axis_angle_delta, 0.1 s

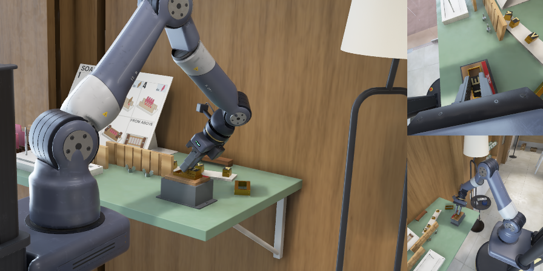R 510 -21 96, 4 62 -78, 100 -5 1, 21. Base. Camera -878 -872 580, 84 49 -24, 51 -86 4

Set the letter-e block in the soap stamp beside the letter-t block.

position: 0.0 0.0 -0.2; rotation: -0.16 0.98 -0.12 0.1; gripper: 3.6
base: 0.0 0.0 0.0
